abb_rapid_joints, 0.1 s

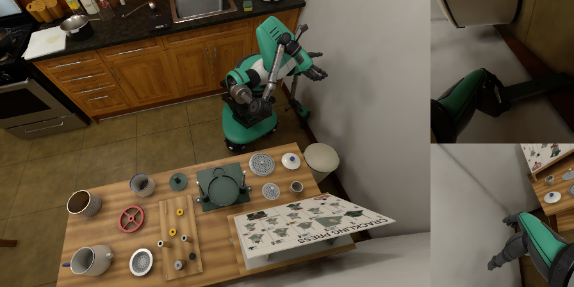R joints 132 10 -38 117 60 -116 149, 451 74 1102, 37 86 -37, 84 -47 -27, 96, tips 15 -12 123, 21 106 124, 4 106 125, -13 107 122, -28 104 102. L joints 4 43 -43 57 -87 -52 102, 273 518 216, 25 77 -60, -95 31 0, 17, tips 16 -24 124, 16 -69 125, 6 -44 64, -10 -41 57, -22 -41 52. Torso joints 17. Base. Camera 911 -718 1762, -47 18 -86, 49 87 -9
T_ROB_R: MoveAbsJ [132.1,9.8,-37.8,116.9,60.0,-115.5,149.0], vmax, fine, tool0;
T_ROB_R: g_MoveTo 96.0;
T_ROB_R: Set_thumb [14.9,-12.0,123.1];
T_ROB_R: Set_index [21.1,105.7,124.2];
T_ROB_R: Set_middle [3.9,106.3,125.3];
T_ROB_R: Set_ring [-12.5,106.7,121.6];
T_ROB_R: Set_little [-28.2,104.4,102.2];
T_ROB_L: MoveAbsJ [4.2,42.5,-42.9,57.3,-86.9,-52.2,102.2], vmax, fine, tool0;
T_ROB_L: g_MoveTo 17.3;
T_ROB_L: Set_thumb [16.1,-24.2,123.8];
T_ROB_L: Set_index [16.4,-69.2,125.1];
T_ROB_L: Set_middle [6.1,-43.9,64.1];
T_ROB_L: Set_ring [-9.6,-40.6,57.4];
T_ROB_L: Set_little [-21.5,-40.9,52.0];
Set_torso [16.9];
Set_base [0.0,0.0,0.0];

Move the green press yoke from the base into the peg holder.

T_ROB_R: MoveAbsJ [132.0,9.8,-37.8,116.9,60.0,-115.5,149.0], vmax, fine, tool0;
T_ROB_L: MoveAbsJ [1.5,44.5,-41.7,62.3,-84.9,-52.9,99.4], vmax, fine, tool0;
T_ROB_L: g_MoveTo 2.2;
T_ROB_L: Set_thumb [16.7,-46.2,117.7];
T_ROB_L: Set_index [17.9,-46.5,117.9];
T_ROB_L: Set_middle [6.1,-44.3,63.1];
T_ROB_L: Set_ring [-10.1,-41.1,57.1];
T_ROB_L: Set_little [-21.2,-40.9,51.9];
Set_base [0.0,-0.1,0.0];
